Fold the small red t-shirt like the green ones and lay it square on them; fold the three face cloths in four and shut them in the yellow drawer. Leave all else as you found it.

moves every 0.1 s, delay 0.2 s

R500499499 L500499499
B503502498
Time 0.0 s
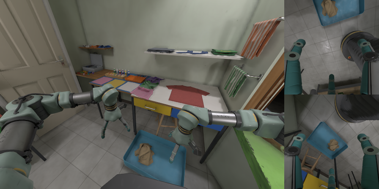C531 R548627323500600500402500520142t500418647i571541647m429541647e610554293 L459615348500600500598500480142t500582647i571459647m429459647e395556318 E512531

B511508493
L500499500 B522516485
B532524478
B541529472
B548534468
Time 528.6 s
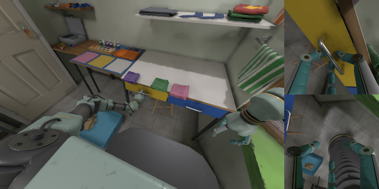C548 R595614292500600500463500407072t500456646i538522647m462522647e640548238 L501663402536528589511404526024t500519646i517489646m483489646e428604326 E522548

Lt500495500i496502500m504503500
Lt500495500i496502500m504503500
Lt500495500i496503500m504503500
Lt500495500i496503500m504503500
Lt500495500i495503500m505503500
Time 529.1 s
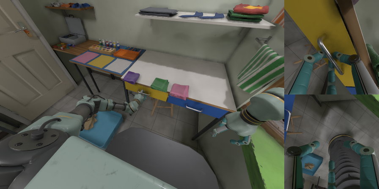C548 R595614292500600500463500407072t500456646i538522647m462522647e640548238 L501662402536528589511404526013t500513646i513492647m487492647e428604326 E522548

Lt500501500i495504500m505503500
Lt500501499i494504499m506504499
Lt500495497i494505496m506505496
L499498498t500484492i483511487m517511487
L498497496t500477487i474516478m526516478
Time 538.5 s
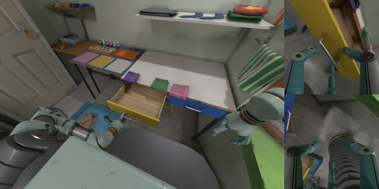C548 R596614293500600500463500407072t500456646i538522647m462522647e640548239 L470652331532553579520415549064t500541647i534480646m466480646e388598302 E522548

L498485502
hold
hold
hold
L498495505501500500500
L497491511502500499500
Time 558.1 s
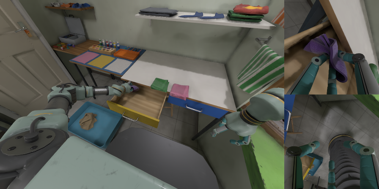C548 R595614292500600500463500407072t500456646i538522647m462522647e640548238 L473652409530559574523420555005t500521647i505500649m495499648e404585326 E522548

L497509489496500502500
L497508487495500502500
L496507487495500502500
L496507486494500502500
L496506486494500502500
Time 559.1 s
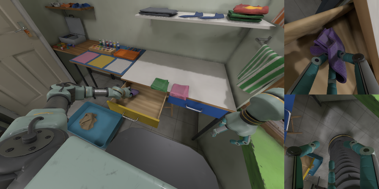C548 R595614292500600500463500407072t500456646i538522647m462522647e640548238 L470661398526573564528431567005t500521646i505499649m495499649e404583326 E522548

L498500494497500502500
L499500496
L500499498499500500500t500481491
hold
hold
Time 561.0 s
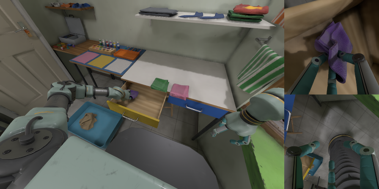C548 R595614292500600500463500407072t500456646i538522647m462522647e640548238 L469666393523580555531440574004t500521646i505499649m495499649e405582328 E522548

L500498499
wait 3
Li472515477m529515477
L500498499t500491495i485507487m515507487
L500497499t500510500i515490500m487491498
Lt500524501i530481499m471482499
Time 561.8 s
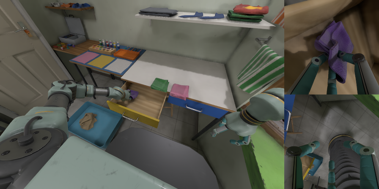C548 R595614292500600500463500407072t500456646i538522647m462522647e640548238 L469666393522581554531441575004t500521646i505499649m495499649e406581328 E522548

L499497499t500526501i536479498m464479499
L499497499t500520500i530483498m470483499
Lt500507500i514492499m485491499
L500497499t500501500m495497500
hold
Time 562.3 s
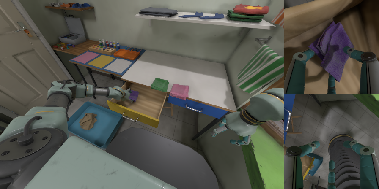C548 R595614292500600500463500407072t500456646i538522647m462522647e640548238 L469666393522581554531441575069t500546647i536480647m464479647e405580328 E522548

L500497499t500499500m501501500
L500497499
L500497499
hold
L500497499
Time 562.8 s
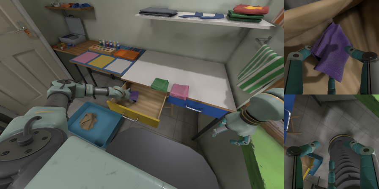C548 R595614292500600500463500407072t500456646i538522647m462522647e640548238 L469665393522581554531441575077t500547647i540477647m460477647e405580328 E522548

hold
L500497499
L499497499
hold
L500497499
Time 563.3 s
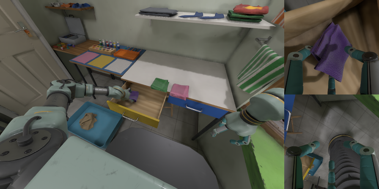C548 R595614292500600500463500407072t500456646i538522647m462522647e640548238 L469664393522581554531441575077t500546647i540477647m460477646e405580328 E522548

hold
L500497499
hold
L499497499
L500497499
hold
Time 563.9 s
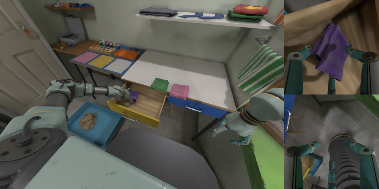C548 R595614292500600500463500407072t500456646i538522647m462522647e640548238 L469664393522581554531441575077t500546647i540477647m460477646e405579328 E522548

L500498499
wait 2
L499499496498500500500
L498500494496500501500
L496500491494500503500
L496501490492500504500
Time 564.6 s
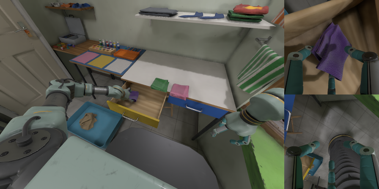C548 R595614292500600500463500407072t500456646i538522647m462522647e640548238 L469663392522582553531442576077t500546647i540477647m460477646e404579328 E522548

L496501489491500504500
L496500489491500504500
L496500489491500504500
L496498489491500504500
L497495491493500503500
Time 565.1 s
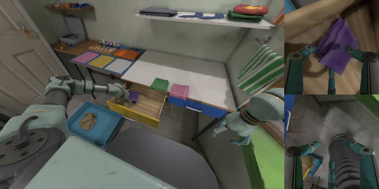C548 R595614292500600500463500407072t500456646i538522647m462522647e640548238 L467665388517589543534454582077t500546647i540477647m460477646e405576330 E522548

L497492492495500502500
L498489494
L498486495
L498485496501500499500
L498485496
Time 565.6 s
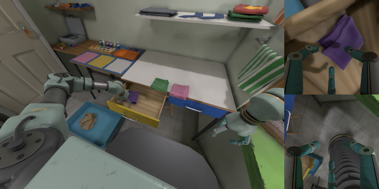C548 R595614292500600500463500407072t500456646i538522647m462522647e640548238 L465662384514593535535463586077t500546647i540477647m460477646e405572331 E522548

L499485498502500499500
L500484499502500499500
L500485499503500499500
L500485498503500499500
L500485498503500499500
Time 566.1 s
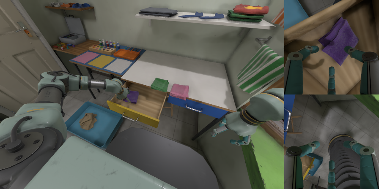C548 R595614292500600500463500407072t500456646i538522647m462522647e640548238 L465656383515592537535460585077t500546647i540477647m460477646e402569330 E522548

L499485498503500499500
L499485498503500499500
L499485499503500499500
L500486499
L500488499502500499500
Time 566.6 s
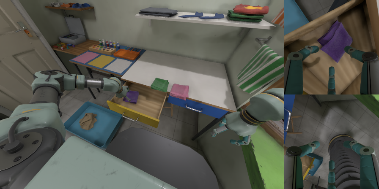C548 R595614292500600500463500407072t500456646i538522647m462522647e640548238 L465649383517590541534456583077t500546647i540477647m460477646e399567328 E522548

L500491498
L500493499
L500496499501500500500
hold
hold
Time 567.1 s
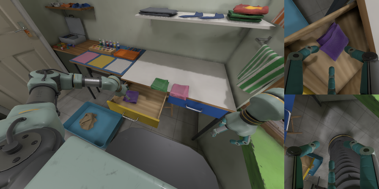C548 R596614292500600500463500407072t500456646i538522647m462522647e640548238 L465645383518588543534453582077t500546647i540477647m460477646e397565327 E522548

hold
L505493499502500499500t500495500i496502500m504502500
L511487499504500498500
L520481500507500497500t500495500i495503500m504502500
L526479499508500496500m503502500
L531481498509500496500t500491498i489507497m511507497
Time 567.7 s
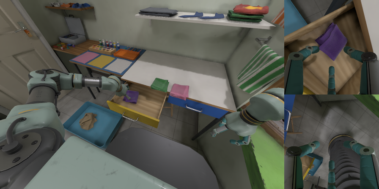C548 R595614292500600500463500407072t500456646i538522647m462522647e640548238 L466643383518587546533451580071t500543647i538478647m462478647e397565327 E522548

L534485496508500496500t500496499i495503499m504503499
L536491494508500497500t500501500i501500500m499500500
L538494493507500497500t500504501
L538497492507500497500
L538497492507500497500
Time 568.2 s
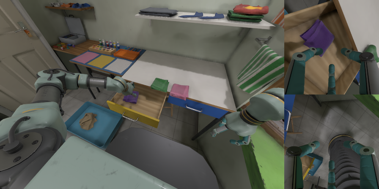C548 R595614292500600500463500407072t500456646i538522647m462522647e640548238 L479637383523580555530440574054t500536645i530483645m470483645e402567331 E522548

L538498492507500497500e531513512
L538497493507500497500
L538498492507500497500
L538499492507500497500
L538499494507500497500
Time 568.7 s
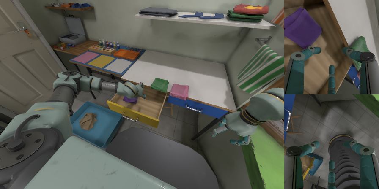C548 R595614292500600500463500407072t500456646i538522647m462522647e640548238 L498635380526572564527430566064t500540646i535481646m465481646e415573336 E522548

L538500497506500498500
L537502501505500498500
L536504505
L532504507503500499500
L527504507502500499500
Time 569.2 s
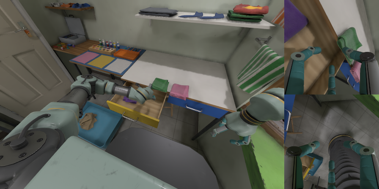C548 R595614292500600500463500407072t500456646i538522647m462522647e640548238 L516635378529564571525423559064t500540646i535481646m465481646e430581339 E522548

L520503505
L513502504501500499500
L506501502
L502500500
hold
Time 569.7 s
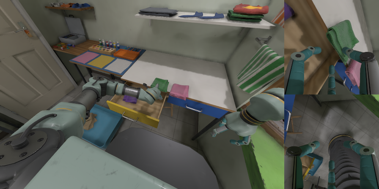C548 R595614292500600500463500407072t500456646i538522647m462522647e640548238 L528638382530562573523421557064t500540646i535481646m465481646e442584340 E522548

hold
L500499502499500501500
L501500505497500501500
L503501508495500502500
L504502510493500503500
L505501512494500503500
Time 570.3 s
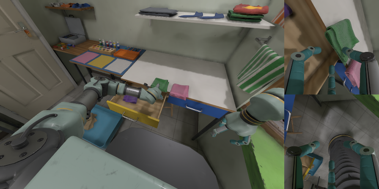C548 R595614292500600500463500407072t500456646i538522647m462522647e640548238 L529638383529563572524422558064t500540646i535481646m465481646e443584340 E522548

L504501512495500502500
L504501512
L504499512
L504499512
L504499511
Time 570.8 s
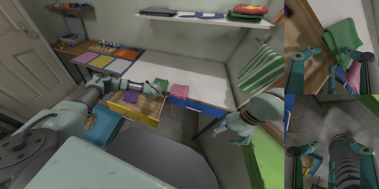C548 R595614292500600500463500407072t500456646i538522647m462522647e640548238 L531640388527570567526428564064t500540646i535481646m465481646e447580341 E522548

L504501510
L503502508
L502505505
L500507502
L499507500
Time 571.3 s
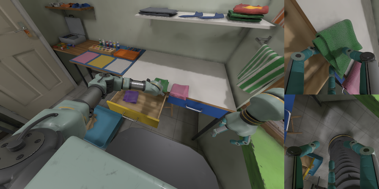C548 R595614292500600500463500407072t500456646i538522647m462522647e640548238 L533640393527570567527428564064t500540646i535481646m465481646e450580342 E522548

L498504499
L499502499
hold
hold
Lt500499500
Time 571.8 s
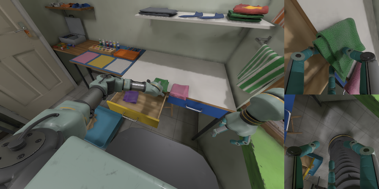C548 R595614292500600500463500407072t500456646i538522647m462522647e640548238 L533643394527569567526428564064t500541646i535481646m465481646e451581341 E522548

hold
Lt500498500
L498499498
L497499496
L496500494
L496500492t500497500
L496499491
L496499490t500496500
